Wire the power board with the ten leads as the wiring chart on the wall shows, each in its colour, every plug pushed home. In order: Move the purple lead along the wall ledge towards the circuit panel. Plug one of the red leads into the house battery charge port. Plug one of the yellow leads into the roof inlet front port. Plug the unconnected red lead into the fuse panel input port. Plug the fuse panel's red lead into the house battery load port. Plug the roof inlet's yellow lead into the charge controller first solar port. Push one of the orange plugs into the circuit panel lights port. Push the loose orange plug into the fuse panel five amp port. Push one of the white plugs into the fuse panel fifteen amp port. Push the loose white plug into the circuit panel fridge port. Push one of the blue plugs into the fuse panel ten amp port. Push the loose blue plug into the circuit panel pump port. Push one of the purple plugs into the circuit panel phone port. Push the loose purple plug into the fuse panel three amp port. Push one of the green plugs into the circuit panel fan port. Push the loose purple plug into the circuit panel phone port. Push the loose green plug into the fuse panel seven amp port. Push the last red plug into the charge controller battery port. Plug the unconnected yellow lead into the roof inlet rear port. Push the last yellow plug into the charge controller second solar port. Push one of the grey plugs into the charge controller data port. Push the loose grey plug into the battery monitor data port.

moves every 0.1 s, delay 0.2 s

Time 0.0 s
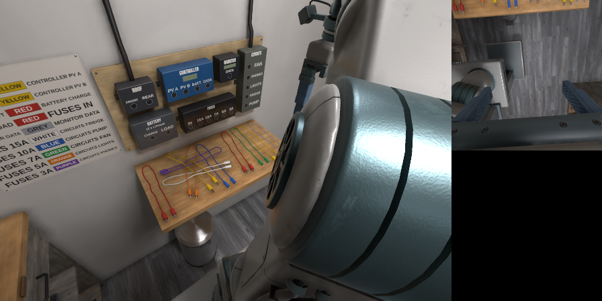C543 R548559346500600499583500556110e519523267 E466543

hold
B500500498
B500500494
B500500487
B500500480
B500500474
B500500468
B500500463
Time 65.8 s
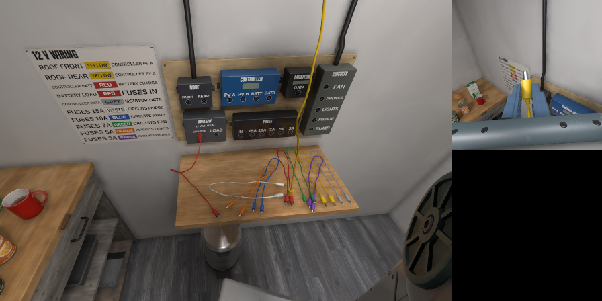C543 R531495356424523561563500578015e534522255 E515543

hold
hold
hold
hold
hold
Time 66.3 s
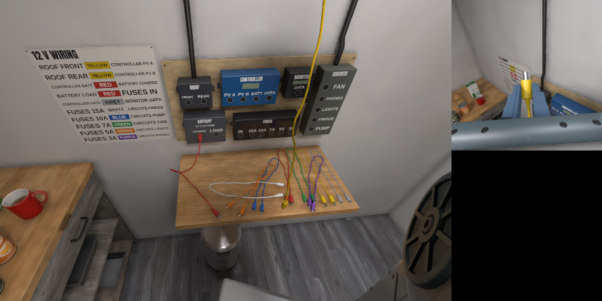C543 R531495356424523561563500578015e534522255 E515543

hold
hold
hold
hold
hold
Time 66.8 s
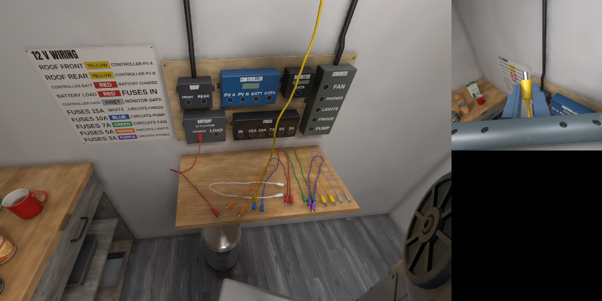C543 R531495356424523561563500578015e534522255 E515543

hold
hold
hold
hold
hold
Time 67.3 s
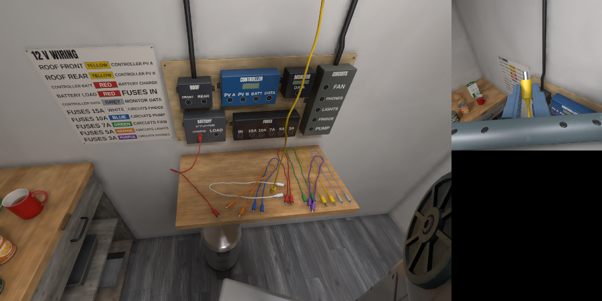C543 R531495356424523561563500578015e534522255 E515543

hold
hold
hold
hold
hold
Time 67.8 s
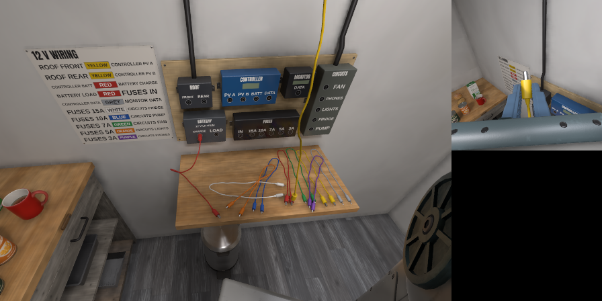C543 R531495356424523561563500578015e534522255 E515543

hold
hold
hold
hold
hold
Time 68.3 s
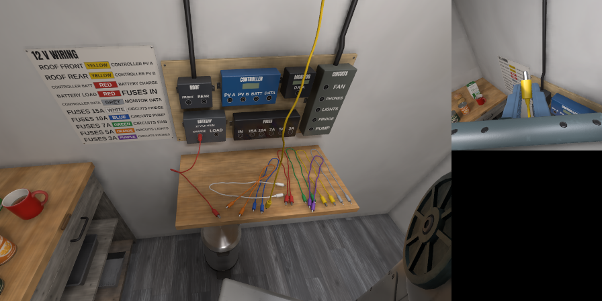C543 R531495356424523561563500578015e534522255 E515543

hold
hold
hold
hold
hold
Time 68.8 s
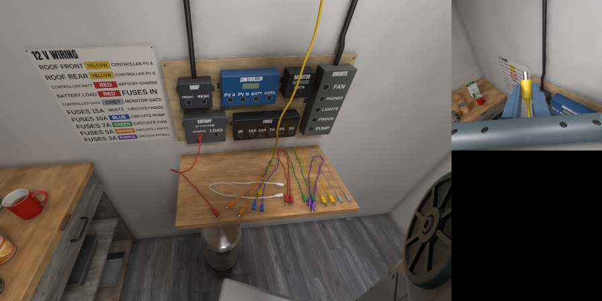C543 R531495356424523561563500578015e534522255 E515543

hold
hold
hold
hold
hold
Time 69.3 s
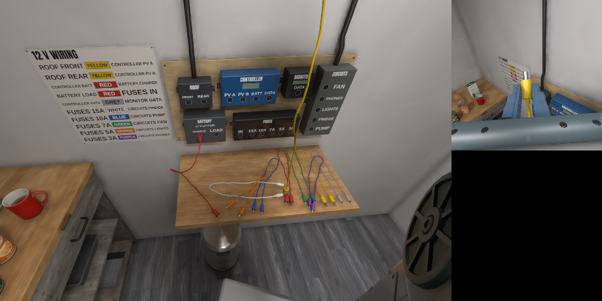C543 R531495356424523561563500578015e534522255 E515543

hold
hold
hold
hold
hold
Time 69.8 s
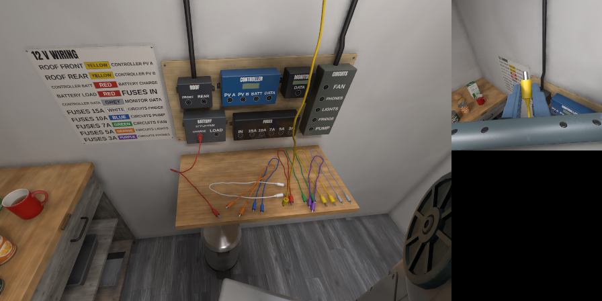C543 R531495356424523561563500578015e534522255 E515543

Re505500497
Re509499494
hold
Re507499496
hold
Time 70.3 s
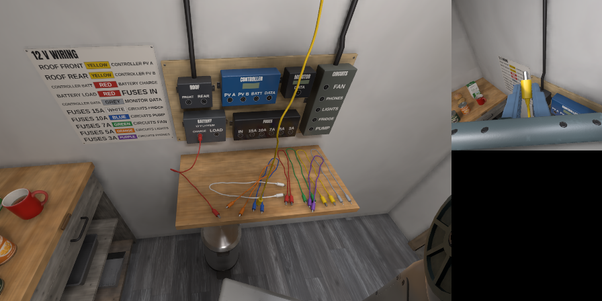C543 R531495356424522561562500578015e535522254 E515543

Re508500496
hold
Re508500496
hold
Re507499496
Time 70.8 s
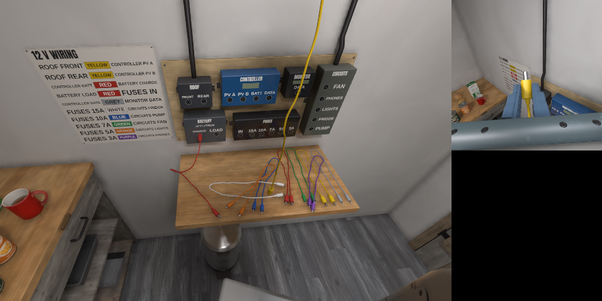C543 R531495356424522561563500578015e539522252 E515543

hold
Re507500497
R500500501
Re507500497
hold
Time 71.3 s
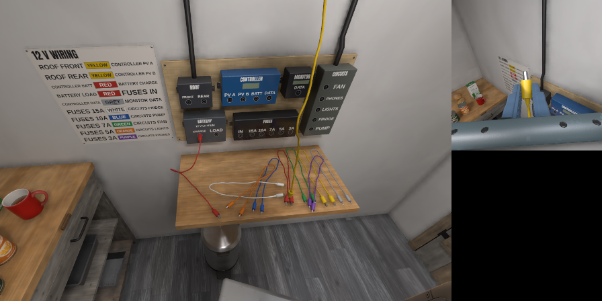C543 R531495356424522561562500578015e542522250 E515543

Re508500496
hold
Re508501497
hold
Re508500497
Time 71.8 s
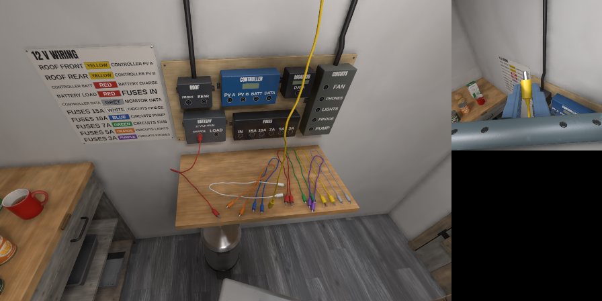C543 R531495357424522561563500578015e546522249 E515543

hold
R497501500e508501495
R493502501500501500500e507501494
R484502502499502499500
R477504503499504498500
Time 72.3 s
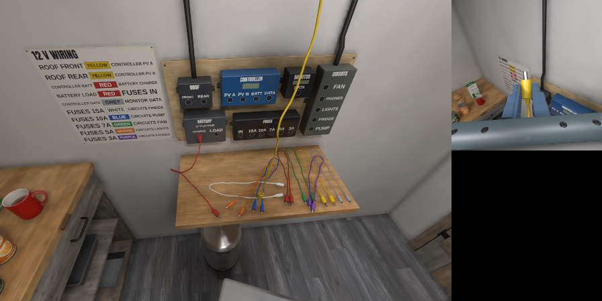C543 R530495357424522561563500578015e549522247 E515543

R470506504499504498500
R467506505499504499500
R467507506498504499500
R466507505498505499500
R466506505499505499500
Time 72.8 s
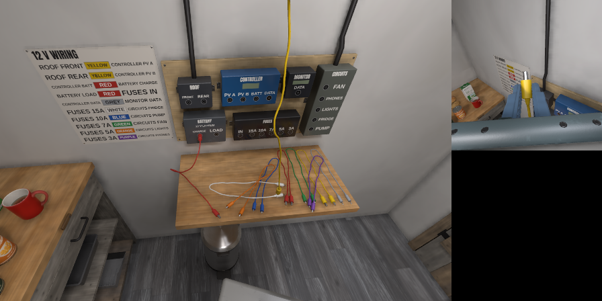C543 R516498359429525565568500574015e550523243 E515543

R467506504499505498500
R467507506498504498500
R466507506498504499500
R466507505499504499500
R467506504499505499500
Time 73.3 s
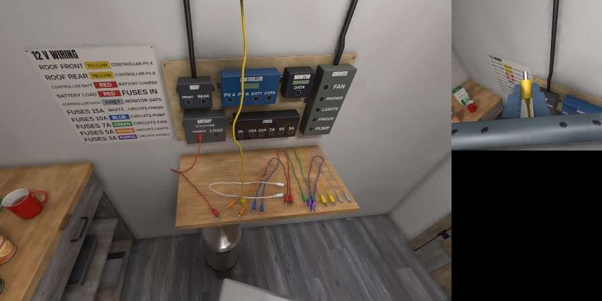C543 R498502362435530570574500568015e548523242 E515543

R467506505498505499500
R467507506498504499500
R470513506497505498500
R475520505496506497500
R483532505494508496500
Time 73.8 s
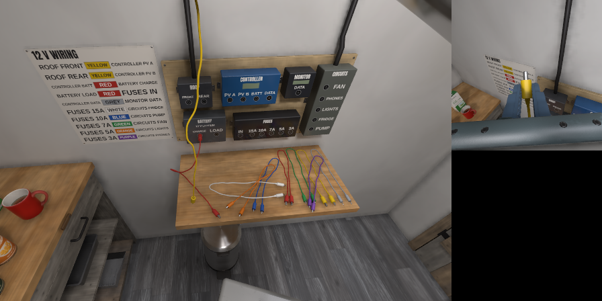C543 R480506365442533575579500561015e544522246 E515543

R489545505491509494500
R494552505489510493500
R495553505489511494500
R496553507489511495500
R496553509488510495500
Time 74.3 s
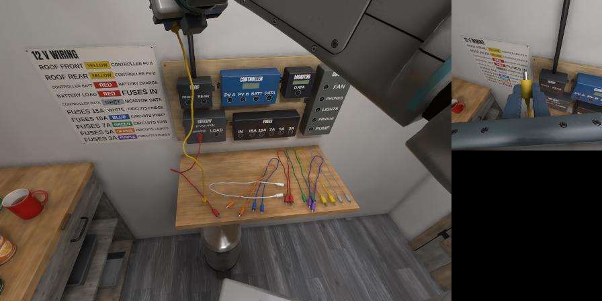C543 R473527368459549577588500547015e541522250 E515543

R497554515488509495500
R497554521488509495500
R496554526488508496500
R495555529488508497500
R495555529488508497500
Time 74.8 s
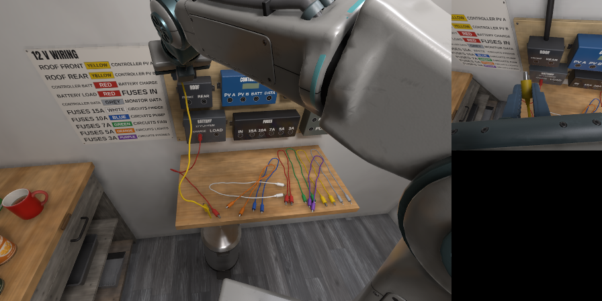C543 R471556376478568570595500531015e538522263 E515543

R496555529489508497500
R497553529489508498500
R497550529490508498500
R497541530492506499500
R496530529495503500500
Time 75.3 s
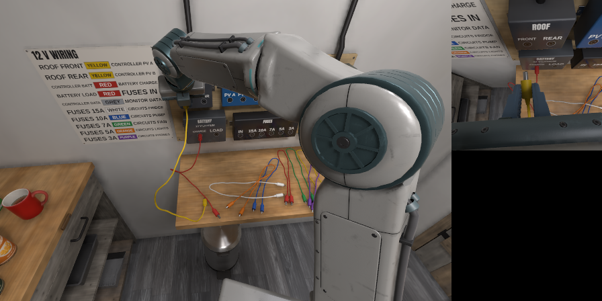C543 R468585391491583556599500516015e532530290 E515543

R497519526497502500500
R498510522
R498504516
R500500510
R500499504
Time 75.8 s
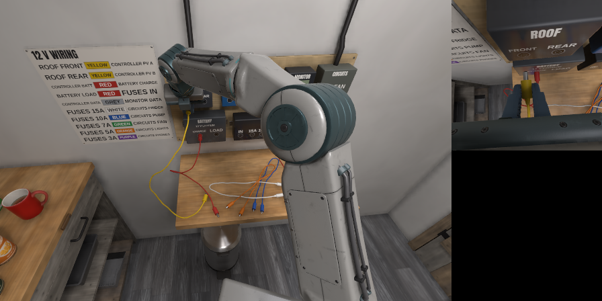C543 R467598405495587550599500511015e526541308 E515543

R500499501
hold
hold
hold
hold
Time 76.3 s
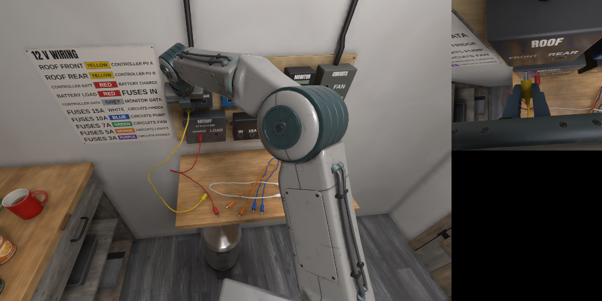C543 R466597407495586550599500511015e525543310 E515543

hold
hold
hold
hold
hold
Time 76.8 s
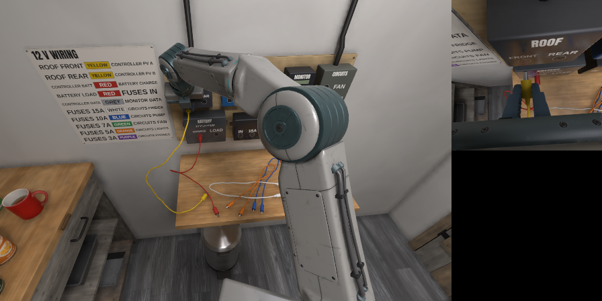C543 R466597407494586550599500511015e525542310 E515543

hold
hold
R500499503498500500500
R499499506496500500500
R498500509
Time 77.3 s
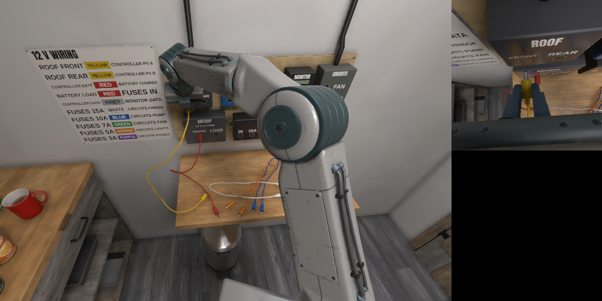C543 R466597407495586550599500511015e525542310 E515543

R499500509
R500499507
R500499507
R499500509
R499500510501500500500
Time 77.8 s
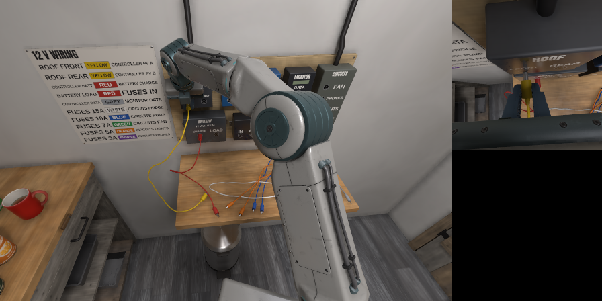C543 R466597411495588547599500511015e523547314 E515543

R499500511
R499500510502499500500
R499500511
R499500511503500501500
hold
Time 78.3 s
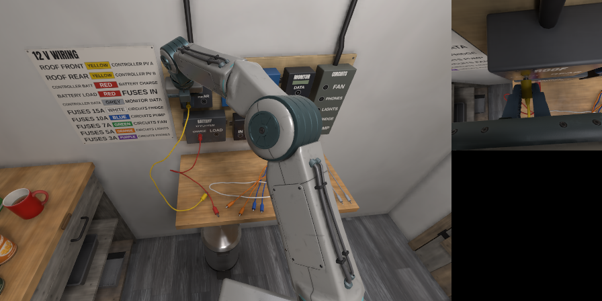C543 R465597415495588547599500511015e521550318 E515543

hold
hold
R500500502501500500500
R500500498500500500500
R500500497
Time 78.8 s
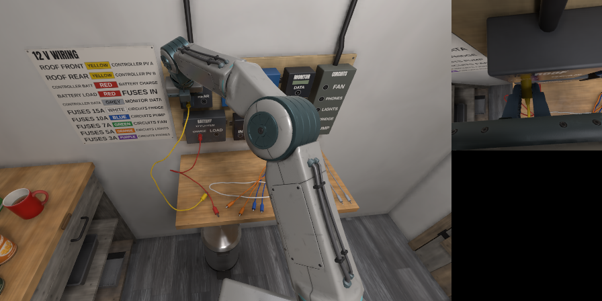C543 R465597415495588547599500511015e521551318 E515543

hold
hold
R501500499499500500513
R501500500
R501497499
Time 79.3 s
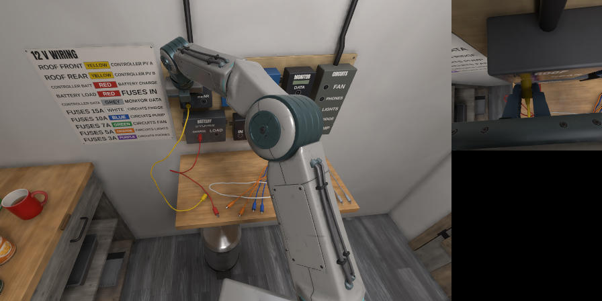C543 R465597414495588547599500511018e522549317 E515543

R501494495
R502489485500499500500
R505486477500498500503
R513493473500492500500
R521504473500484500500
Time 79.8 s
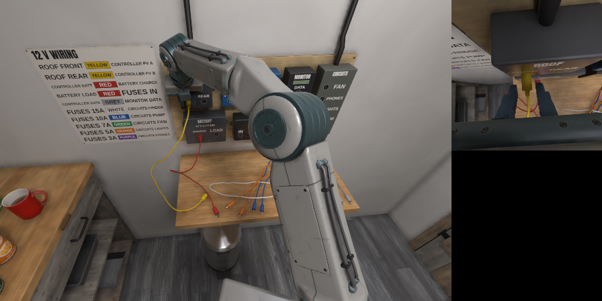C543 R466594410494588547599500512031e523547315 E515543

R532518477500475500500
R539528480501468500500
R543535483501464501500e556495492
R544536484500463501500e559505502
R544537485500463501500e561514509
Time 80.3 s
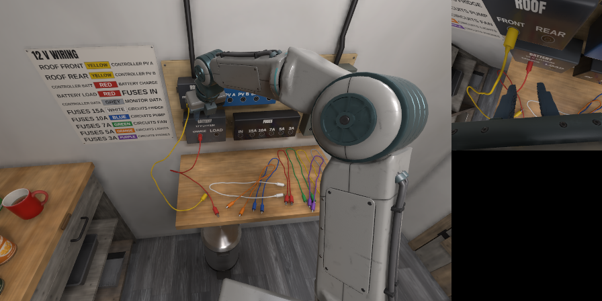C543 R481602398476588542586499551031e541535303 E515543

R544536484501463501500e564522514
R546537482500462501500
R548538482500460501500
R547539482500460501500
R545538482500462501500
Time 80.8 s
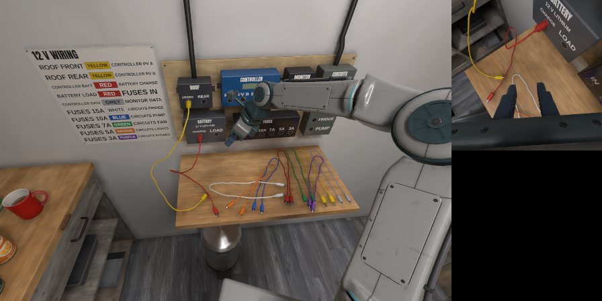C543 R505622389454587517533500594031e574544307 E515543

R545537482500463501500
R545537483500463501500
R545537483499463501500
R545537483499463500500
R546537483499463500500
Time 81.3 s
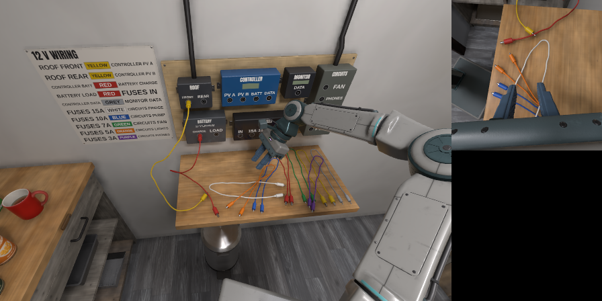C543 R529642379452586482464499593031e597567315 E515543

R546537483499464500500
R544536484500465500500
R540532485500468500500e506524506
R530524489500476499500e504517504
R520515494500484499500
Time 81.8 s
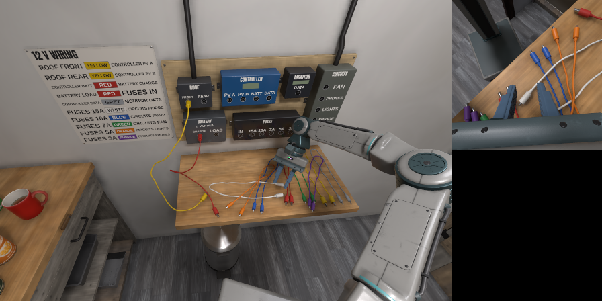C543 R553661370472585455414499551031e604585320 E515543

R510507497500492499500
hold
R500500500
hold
hold
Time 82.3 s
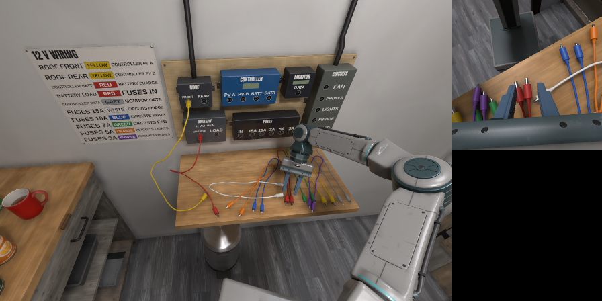C543 R560666368482585450406499533031e606590321 E515543

hold
R502502506500500500481
R503505513500499500500
R505509520500498500500
R506512524500498499500
R506516519
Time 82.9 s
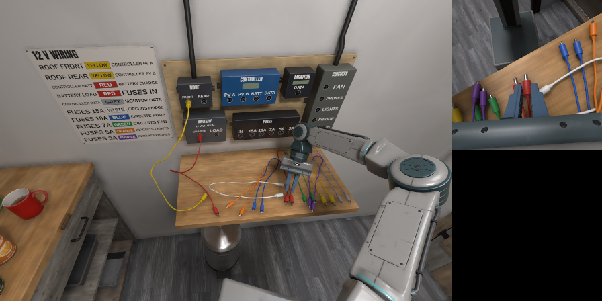C543 R561667371482585450406500533012e604591323 E515543

R503519511500499500500
R502518504
R500514502
R499509501
R500505500500500500540
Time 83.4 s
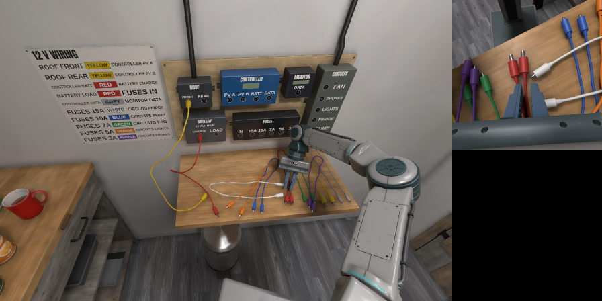C543 R563675378484584449405500530012e599599329 E515543

R500502499500500500540
R500502500500500500540
R501502499501500500510
R502502499
R502500499500500500500
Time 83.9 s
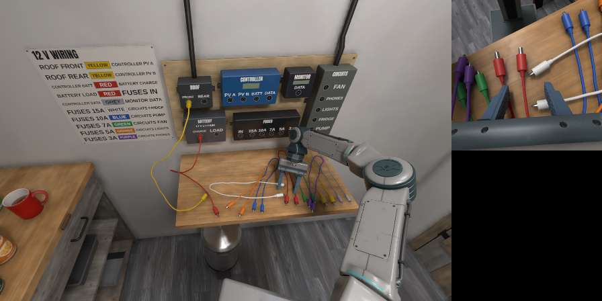C543 R563678379484584449405500530054e599600330 E515543

R501497499500500500476
R500489496
R498482491e507489492
R496479483
R495480478
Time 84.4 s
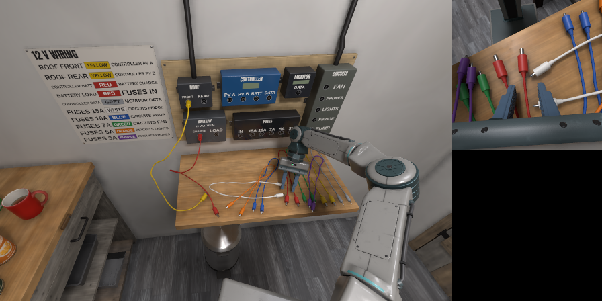C543 R563676378484585450405500530030e600598329 E515543

R495484479
R496489485
R498494492
hold
hold
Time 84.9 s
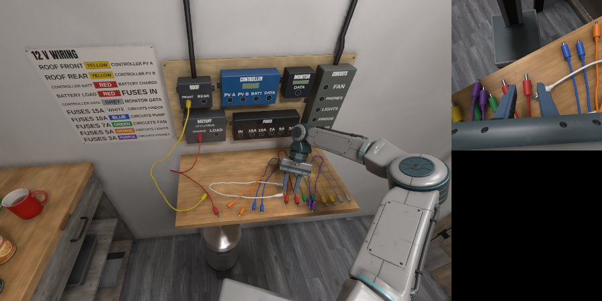C543 R561667369484585450405500530030e605590322 E515543

hold
R501507500500500500494
R501514500
R501520500
R501522499500499500500
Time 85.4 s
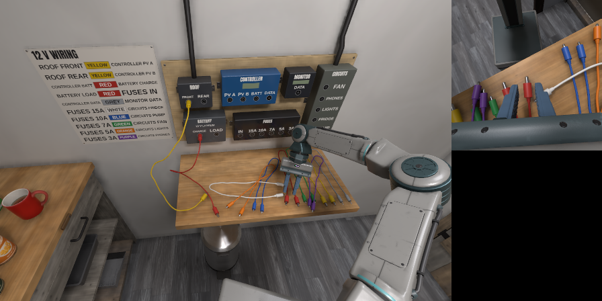C543 R561668368484585450405500530024e605590322 E515543

R501519499
R501515500
R500509500
R500504500
hold
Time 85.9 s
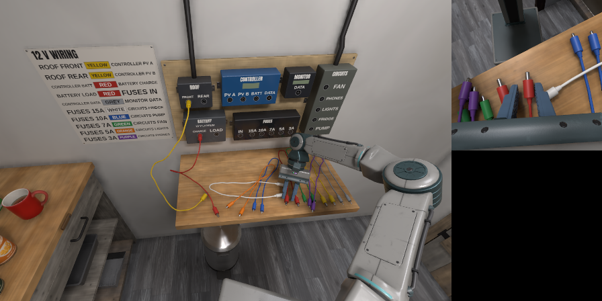C543 R561678368484585449404500529024e605595324 E515543

hold
R500499500500500500475
hold
hold
hold
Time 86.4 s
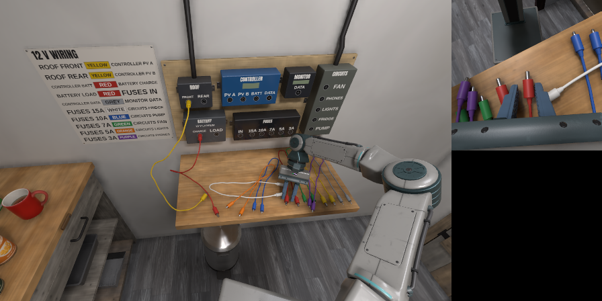C543 R561678368484585450404500529024e605595324 E515543

hold
hold
hold
R500498500e502502499
R500494500
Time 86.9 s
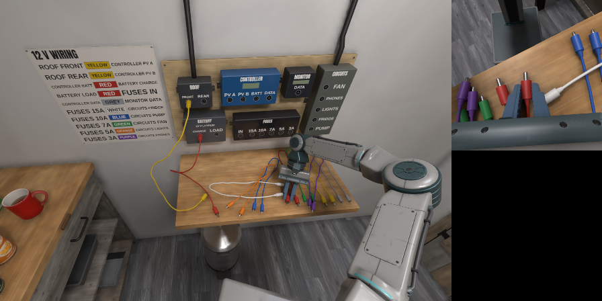C543 R561678368484585450404500529015e605595324 E515543

R500490500
R500488500
R500489500
R500491500
hold
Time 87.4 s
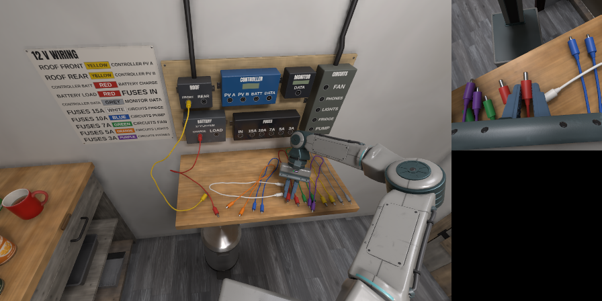C543 R561674368484585450404500529015e606594323 E515543

hold
hold
R497497502500505500500
R493494505500511500500
R488490508500519500500
